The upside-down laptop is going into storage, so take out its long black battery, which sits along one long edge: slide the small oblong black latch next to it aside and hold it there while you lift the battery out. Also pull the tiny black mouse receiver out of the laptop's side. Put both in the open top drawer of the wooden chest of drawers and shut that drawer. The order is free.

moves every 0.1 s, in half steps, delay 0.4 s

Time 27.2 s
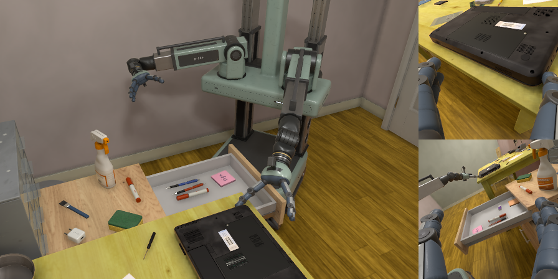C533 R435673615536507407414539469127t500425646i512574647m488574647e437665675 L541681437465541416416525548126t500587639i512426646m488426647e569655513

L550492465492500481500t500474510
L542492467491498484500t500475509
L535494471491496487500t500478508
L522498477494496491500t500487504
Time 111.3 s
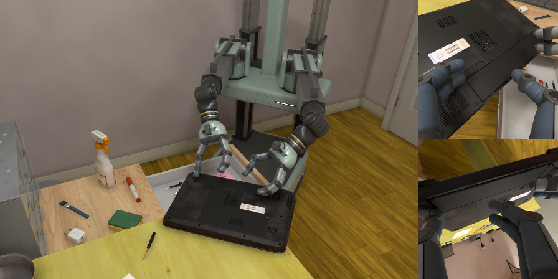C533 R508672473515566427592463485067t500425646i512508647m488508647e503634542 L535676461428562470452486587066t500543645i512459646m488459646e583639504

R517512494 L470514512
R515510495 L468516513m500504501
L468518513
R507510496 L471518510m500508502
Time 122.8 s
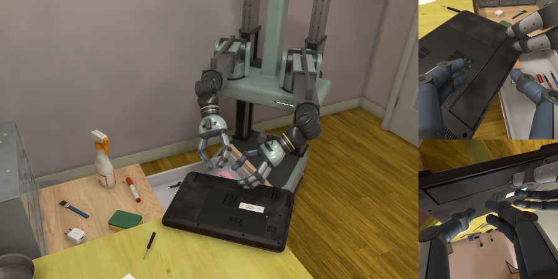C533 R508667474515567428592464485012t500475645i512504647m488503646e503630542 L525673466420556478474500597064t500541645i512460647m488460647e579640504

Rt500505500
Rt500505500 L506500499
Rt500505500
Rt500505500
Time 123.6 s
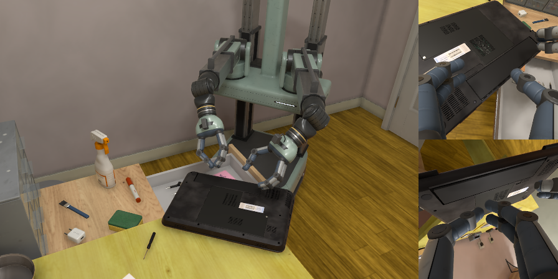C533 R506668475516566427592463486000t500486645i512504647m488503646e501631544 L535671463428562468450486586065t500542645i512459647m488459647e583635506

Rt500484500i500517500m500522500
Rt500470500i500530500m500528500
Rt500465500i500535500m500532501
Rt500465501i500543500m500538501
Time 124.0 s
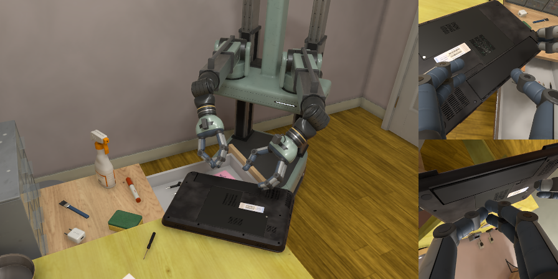C533 R506668475516566427592463486000t500492645i512504647m488503646e501631544 L535671462428562468450487586065t500542645i512459647m488459647e583636506

Rt500460499i500543500m500544500
Rt500469499m500533499
hold
Rt500493499i500507499m500507499
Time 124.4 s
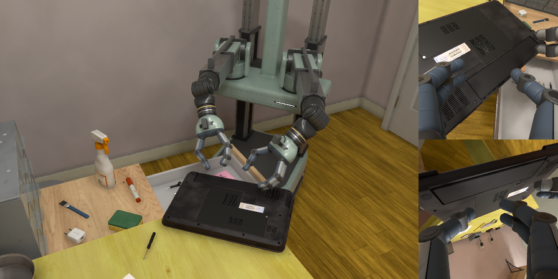C533 R506668475516566427592463486046t500467646i512529647m488529647e501631544 L535671463428562468451487586065t500542645i512459647m488459647e583636506

Rt500498500m500503499
Rt500499500
Rt500498499i500497499m500496499
Rt500499500i500488503m500486503
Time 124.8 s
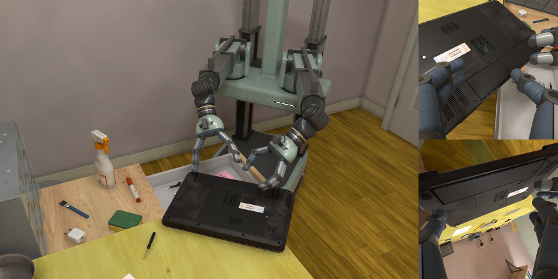C533 R506668475516566427592463486127t500427646i512571647m488571647e501631544 L535671463428562468451487586065t500542645i512459647m488459647e583636506

Rt500499500i500470507m500470506
Ri500470505m500470504
Ri500470503m500470502
Ri500470499m500470498
Ri500470496m500472496
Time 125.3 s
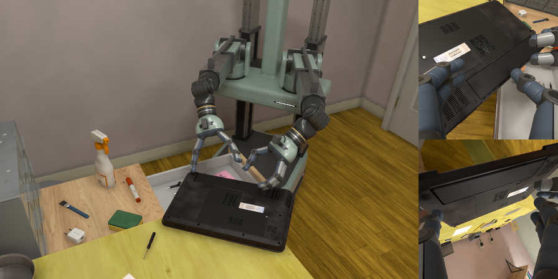C533 R506668475516566427592463486127t500424645i512572647m488571647e501631544 L535671463428562468451487586065t500542645i512459647m488459647e583636506

Ri500473494m500475495
hold
Ri500491497m500491498
hold
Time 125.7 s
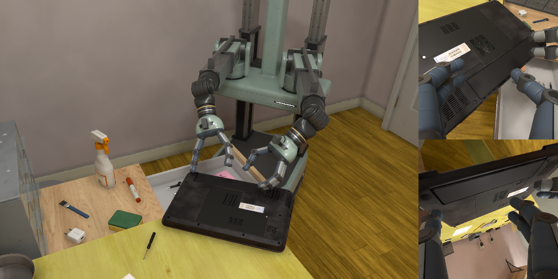C533 R506668475516566427592463486094t500423645i512535652m488534651e501631544 L535671463428562468451487586065t500542645i512459647m488459647e583636506

hold
R504506497 L497500505502502500500t500502500i500498500m500498500
R507512495 L495504505504504501500t500511500i500490500m500490500
R511520494 L491508508506506501500t500510500m500490500
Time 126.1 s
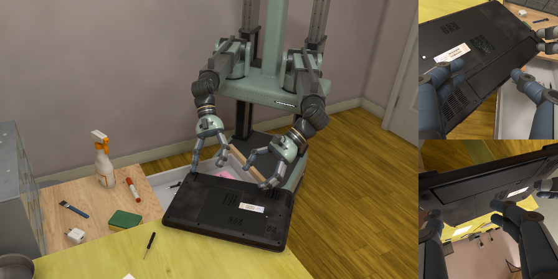C533 R506668475516566427592463486071t500423645i512510647m488511647e501631544 L535671463428562468451487586065t500542645i512459647m488459647e583636506

R509520494500502500500 L491508508506506501500
R505520497 L491510508
R504518499 L493512505504504501500
R504514499 L493516505
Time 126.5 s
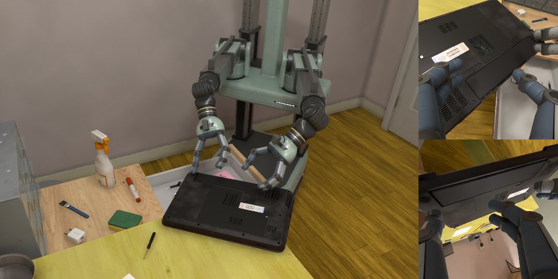C533 R507669474516567427592463486068t500423645i512508647m488508646e502632543 L535671463428562470452485586075t500547646i512454647m488455647e583636506

R508512498 L493518504
R512512498 L489516504
R516512497 L483514506
R518512496 L477514509
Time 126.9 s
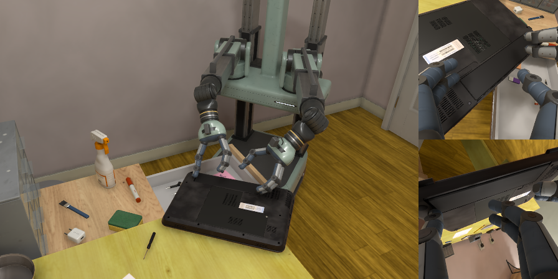C533 R508672474515566427592463485068t500423645i512508647m488508646e503634543 L533673464427563473454483587085t500552645i512449647m488450647e582637505

R517510494 L475514509
R513510495 L474514511
L470514512
R505510497 L468516513m500504501
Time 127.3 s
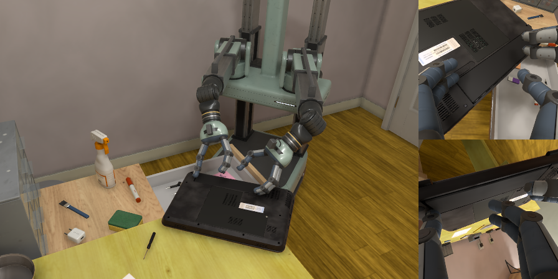C533 R509672473514567427593465486071t500420644i512508647m488508646e505635542 L531675465427563474454483587085t500552645i512449647m488449646e581639505

L468518513m500507502
L473518509m500509502
Lm500513503
Lm500516503
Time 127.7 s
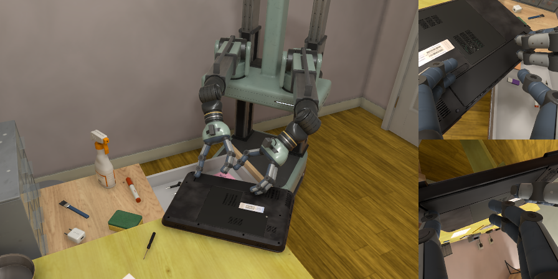C533 R510672473513567427593465485072t500419643i512508647m488508646e506635542 L529675466427563472453484587088t500552645i512449647m488444645e578639507

Lm500519504
R502506498 Lm500521504
L484516501m500523504
Rt500509503i500497499m500498499 Lm500525504
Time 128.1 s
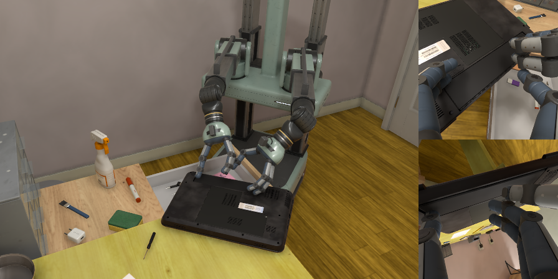C533 R511673473514567427592465485072t500420644i512508647m488508646e506635542 L527676468428563471452486587091t500552645i512449647m488438644e576639509

R504506497t500523507i500488494m500489495 Lm500527503
Rt500540509i500478488m500479489 Lm500528503
Rt500554507i500474484m500474484 Lm500530502
Ri500482488m500481488 Lm500531502
Rt500548504i500492495m500491495 Lm500533502
R526502489t500545502i500500501m500500501 L480516504m500536501
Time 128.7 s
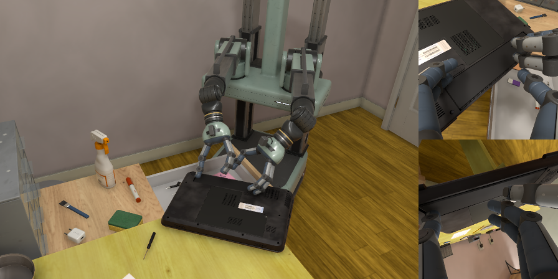C533 R510673473514567427592465485067t500422644i512505645m488505645e506635542 L527676467429564470452486586090t500552645i512449647m488440645e576639510

R526502489i500502503 Lm500539500
Lm500542500
Lm500544499
Ri500500499 Lm500546498
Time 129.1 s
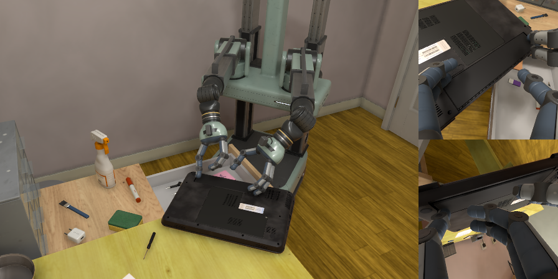C533 R507673474511568427592466483029t500436649i512482631m488482631e505635543 L527676467429564470451487586091t500552645i512449647m488438645e576639510

Lm500547497
R529502490 L479516508m500549496
Ri500500501 Lm500550495
L478516511m500551495
Lm500551494
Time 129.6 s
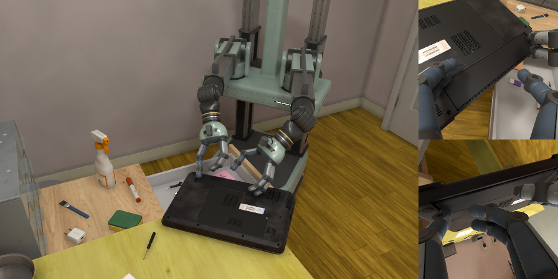C533 R507674474511568428592466482030t500437649i512483633m488483633e505635542 L528676467429564469451487586091t500552645i512449647m488438646e576639509

hold
Ri500500499
hold
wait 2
Ri500500501
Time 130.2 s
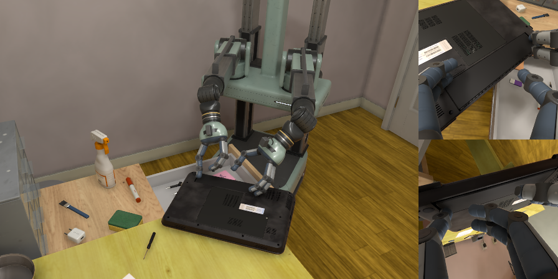C533 R507674474511568427593467482029t500437649i512483633m488484633e505635542 L528676466429564469451488586090t500552645i512449647m488440645e576639509

hold
hold
hold
Ri500500499
hold
hold
hold
Ri500500501
hold
hold
hold
Ri500500499
hold
hold
hold
hold
Ri500500501
hold
hold
hold
Ri500499499
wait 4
Ri500501500
hold
hold
hold
R530500488
R530498488
R532496487
R533494489 L478516513
R533492489 L480516512
R533492489 L482516512
R533492489 L484516511
L484516511
R532496487
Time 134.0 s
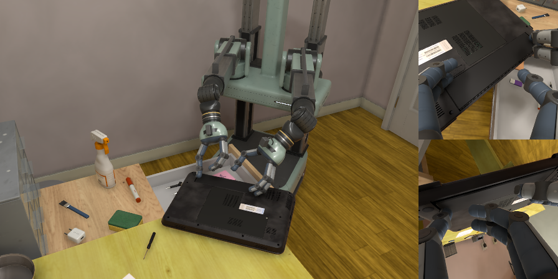C533 R507673474511568428592466482030t500437649i512483633m488484633e505635542 L528676466429564469451488586090t500552645i512449647m488440645e576639509

hold
hold
hold
R533496489t500538502i500501501m500501501
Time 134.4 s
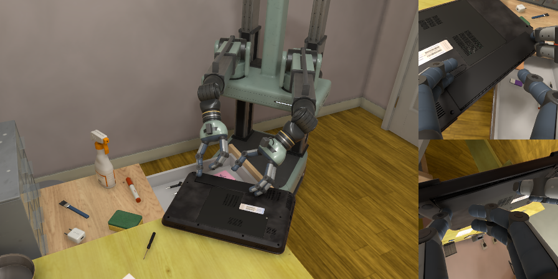C533 R508672474511568428592466482030t500437649i512483633m488484633e506634542 L528676466429563469452488587089t500552645i512449647m488441645e577639509

R533494489496492493500t500530503i500505504m500505504
R532492487t500522504i500508506m500508506
R532492487497492495500t500514503i500511507m500511507
R529492490t500510503i500511506m500511506
R523490491497494496500t500509503i500509505m500509505
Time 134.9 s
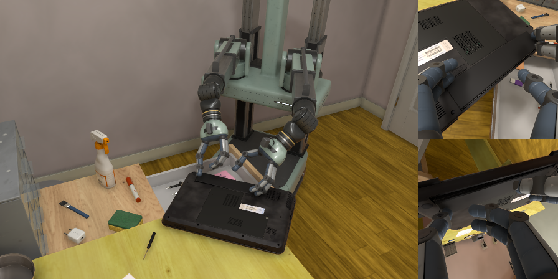C533 R508672474511568428592466482030t500437649i512484633m488484634e506633542 L528676466429563470452488587089t500552645i512449647m488442645e577639509

R517490493t500510503i500507503m500507503 L482514514
R515486495500496498500t500511504m500505502
R515486495t500513505i500503501
R515484495t500514506i500502501m500502501 Lm500540495
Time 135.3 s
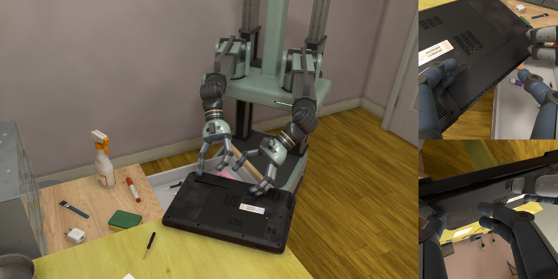C533 R510671473512568428593466483051t500428646i512495641m488495641e507633542 L529676466429563470452488587089t500552645i512449647m488443645e577639509

R515484495498496498500t500515506i500502501m500502500 L480514510
R513486495 Lm500536496
R513490495500496498500t500516506m500501500 Lm500535496
Rt500513506i500503501m500503501 Lm500534497
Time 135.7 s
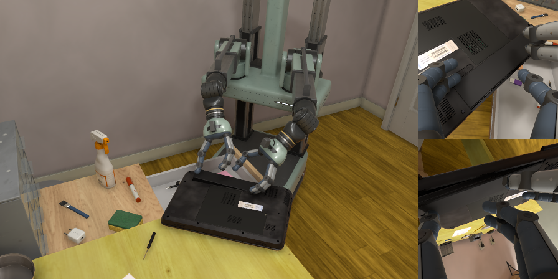C533 R511669473511569428593467483065t500419642i512500643m488501644e507631541 L529676466429563470452487587084t500552645i512449647m488453646e577639509

Rm500502501 Lm500533497
Ri500502501
R509498496 Lm500531497
Lm500529498
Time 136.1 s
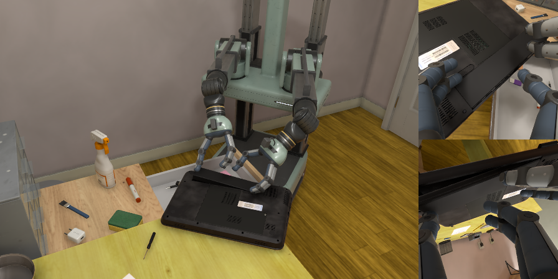C533 R511667473511569428593468483067t500418642i512502644m488502644e508629541 L529676466429563470452486587083t500552645i512449647m488454646e577639508

Lm500528498
Lm500527499
L480516510507506503500m500526499
L480518510500504500500m500525499
L478522511495500495500m500524499
L475524509490498492500m500523499
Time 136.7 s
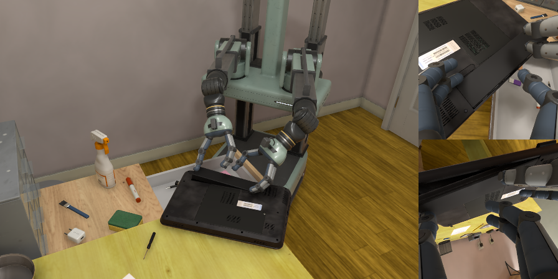C533 R511667473511569428593468484072t500415641i512504645m488504645e508629541 L529676466428563470452486587083t500552645i512449647m488455647e577639509

L475524509490498490500m500522499
L475524509488498490500m500521499
L477524507488498492500m500520499
L476522505493494495500
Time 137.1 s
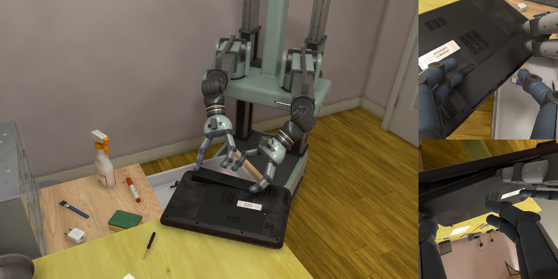C533 R511667473511569428593468484072t500415641i512504645m488504645e508629541 L528676467431564467450491586083t500552645i512449647m488454647e576639510

L476518503500490498500m500519500
L476516501502486502500m500518500
L478516500504486501500m500517500
L477516498505486503500m500517500
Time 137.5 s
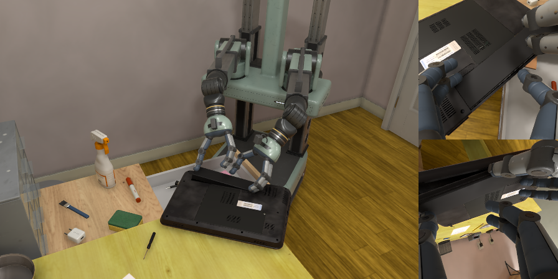C533 R511667473511569428593468484072t500415641i512504645m488504645e508629541 L527678467437565457446504584083t500552645i512449647m488454647e572640516

L479516498505486503500m500516500
hold
Lm500516500
hold
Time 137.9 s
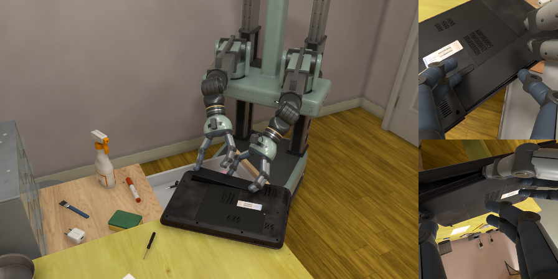C533 R511667473511569428593468484072t500415641i512504645m488504645e508629541 L526678467443565450439507579084t500552645i512449647m488452647e568640521

Lt500498501m500516500
hold
Lm500515500
Lt500497502
hold
Lt500496501
Lm500515500
Lm500514500
hold
Lt500496501
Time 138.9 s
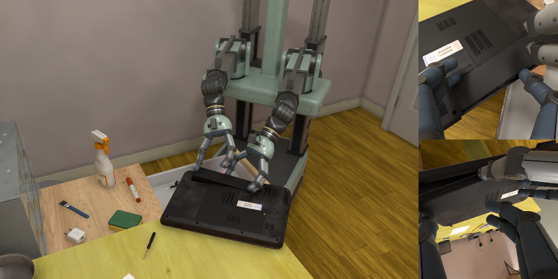C533 R511667473512569428593468484072t500415641i512504645m488504645e508629541 L525678467445565448436507577087t500553646i512449647m488450647e566641522

Lm500514500
hold
hold
Lm500514500
Lt500496501
hold
hold
hold
hold
Lt500495500
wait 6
Rt500511506i500504502m500504502 Lt500496501
Rt500509505
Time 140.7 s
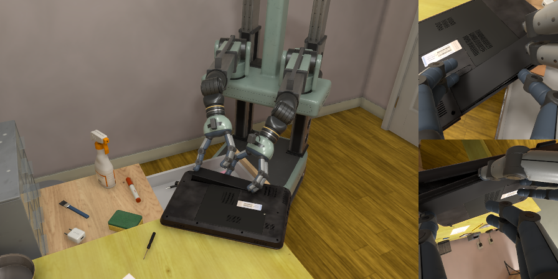C533 R511667473512569428593468485072t500415641i512504645m488504645e508629541 L525678467445565448436507577086t500552645i512449647m488449646e566641522

hold
Rt500510505 Lm500514501
hold
Rt500508504 Lt500495501
Rt500507504
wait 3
R487500507
R466498513t500507504
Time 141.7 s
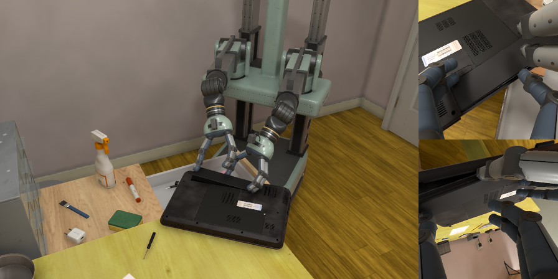C533 R512667472512568428593467485078t500413640i512508647m488508646e508629540 L525678467445565448436507577086t500552645i512449647m488449646e566641522

R449498518
R441498520
R454508515 Lt500496501
R473518507
R492524502
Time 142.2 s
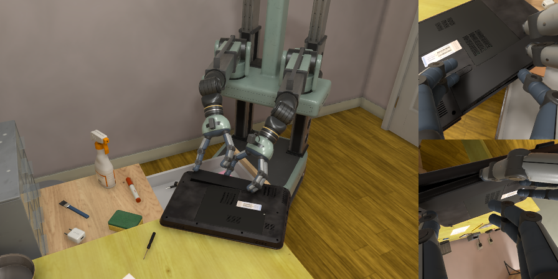C533 R509667474513568428593467485073t500418643i512508647m488508646e506629541 L524678467445565448436507576085t500552646i512449647m488449646e566641522

R502522498
R507514496 Lt500496500
R513506495 Lm500513502
R517502494
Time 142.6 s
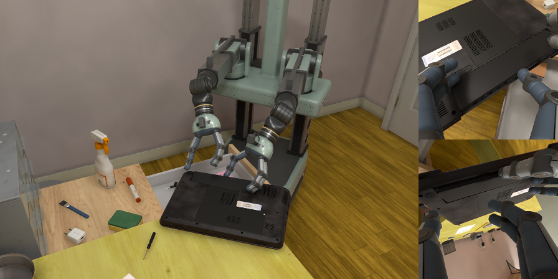C533 R503668476513568428593466485072t500419643i512508647m488508646e500630544 L524678467445565447435507576086t500552646i512449647m488449646e566641522

R517500493
Lm500513501
hold
R502500498 Lt500496500
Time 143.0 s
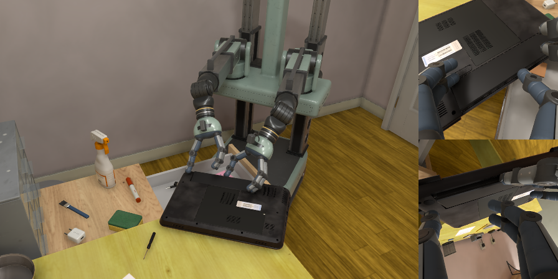C533 R504670476513568428593466485072t500419643i512508647m488508646e501632544 L524678467445565447435507576085t500552646i512449647m488449647e566641522

hold
hold
Lt500497499m500512500
R500502498
R499502496
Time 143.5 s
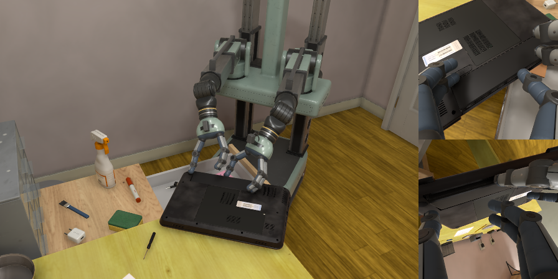C533 R506670475513568428593466485072t500419643i512508647m488508646e502632543 L524678467445565447435507576085t500552646i512449647m488450647e565641523

Lt500500501
Lt500502501m500510501
R498502498
Lt500502500m500509501
hold
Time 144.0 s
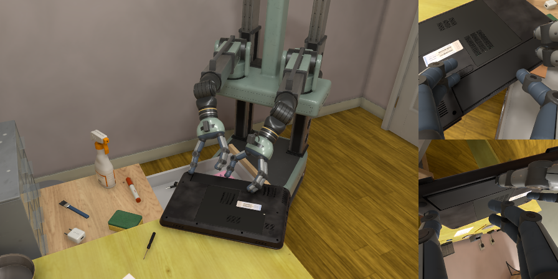C533 R506670475513568428593466485072t500419643i512508647m488508646e503632543 L524678467446565447435507575082t500549645i512449647m488451646e565641522

Lm500509501
Rt500519504i500540501m500541501 L494514501507506503500m500508501
R496498501500498498500t500515502i500549502m500549502 L495514503507512503500
R494498499497496496500t500502501i500559499m500560499 L497514505507520503500
R492496500i500540497 L499514506507524505500
R492496500499496494500m500523496 L497512507507528505500m500509502
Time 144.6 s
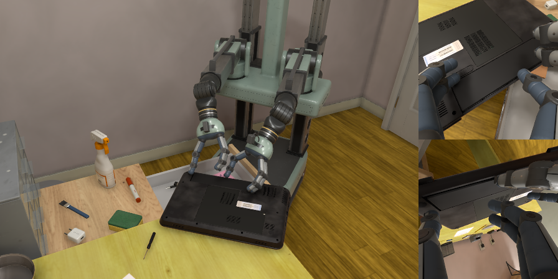C533 R506671475513568428593466485072t500419643i512508647m488508646e502632543 L524678467446565447434507575085t500552646i512449647m488450646e565641523

R494496499499496494500m500508498 L497512507507528505500
R494498499 L495514505507524503500
hold
R496500501 L494514501505510503500
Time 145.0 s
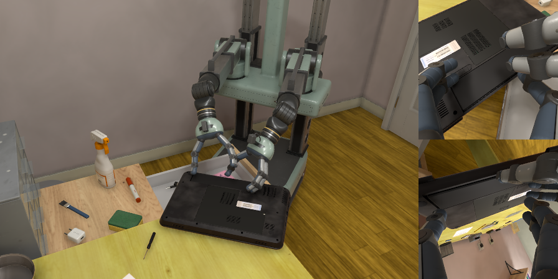C533 R505670475515567428593465487122t500427646i512565649m488566649e501633543 L525678467442565451440507580086t500552646i512449647m488449646e567641521

Lm500512502
hold
Lm500513501
Ri500498499m500495500
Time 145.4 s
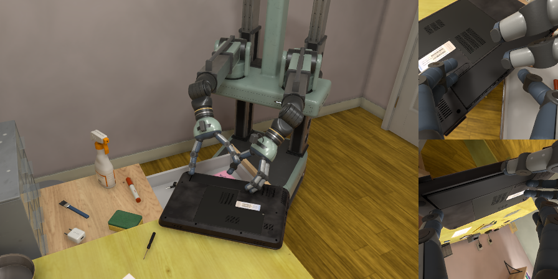C533 R505670475518567428592463488127t500425646i512573647m488574646e499632543 L525678468437565458449506586087t500552646i512449647m488447646e570640518

Ri500491502m500488503
Ri500471506m500470506 Lm500513501
Ri500470505m500470504 Lm500514501
Ri500470503m500470502
Ri500470499m500470498
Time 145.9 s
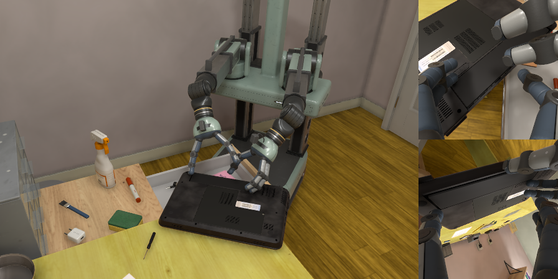C533 R504670475518567428592463488127t500424646i512573647m488573647e499632543 L525678469436565459451507587087t500552646i512449647m488447647e571641518

Ri500470496m500472496
Ri500472495m500474496 Lm500514501
hold
Ri500490497m500491498 Lm500515501
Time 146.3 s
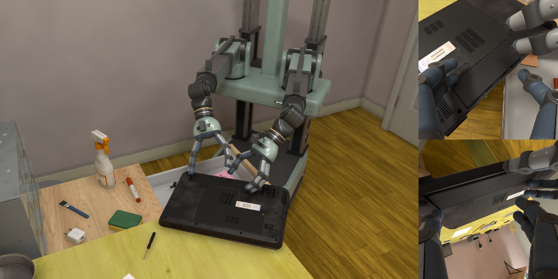C533 R504670475518567428592463488105t500424646i512547652m488546652e499632543 L525678469436565459451507587086t500552646i512449647m488448646e571641518

hold
hold
R496504499
R493510497
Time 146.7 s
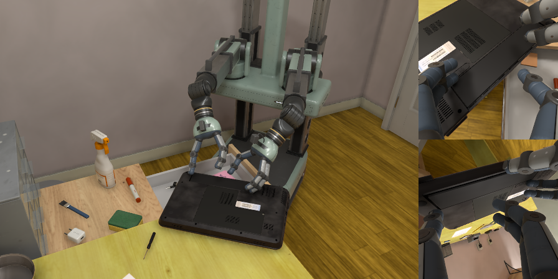C533 R504670475518567428592463488071t500424646i512512648m488512648e499632543 L526678468436565459451507587086t500552646i512449647m488448646e571641518

R493514497 Lm500516501
R495516497
R498518498
R500516498
R504514497
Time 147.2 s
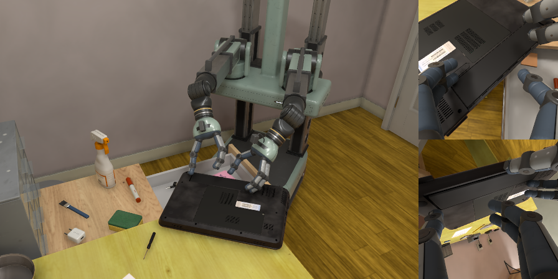C533 R504670475518567428592463488067t500424645i512508647m488509647e498633543 L526678468436565459451507587086t500552646i512449647m488448646e571641518

R509514496 Lm500517501
R511514496
R513512495501498496500
R515512495
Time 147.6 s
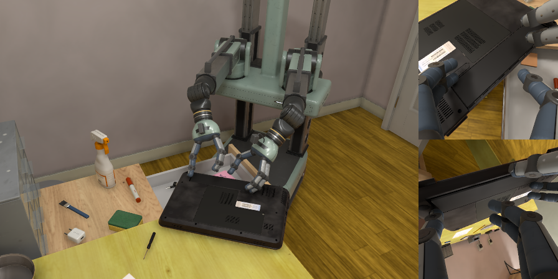C533 R504672475517566427592463488067t500425646i512508647m488509647e498635543 L526678468436565459451507587086t500552646i512449647m488448646e571641517

R517512494t500503501
Lm500518501
hold
hold
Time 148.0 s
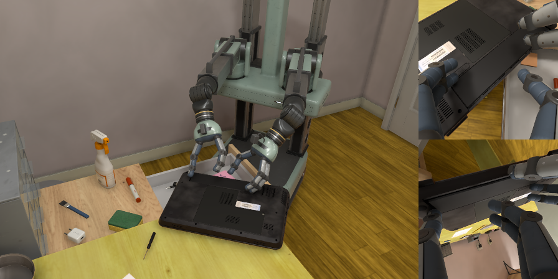C533 R505672474516567427593465489070t500422644i512508647m488509647e500635543 L526678468436565459451507587086t500552646i512449647m488448646e571641517

hold
R509510496t500510503i500496500m500495500 L488512500
R511510496
R513510495t500511502 L486514501m500519501
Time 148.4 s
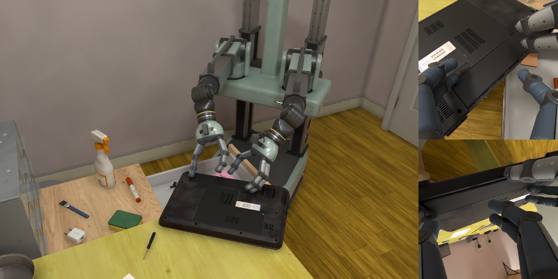C533 R506673474516567428593466489072t500420643i512508647m488509647e501635542 L526678468436565459451507587086t500552646i512449647m488448646e571641517

R511504494t500517503i500498499m500497499 L484514503
R513502495t500531504i500489494m500489494 Lm500519500
R513498495t500547504i500480488m500480488
R517496494t500559499i500474483m500474482
R525492493t500556499i500482488m500482488 Lm500521501
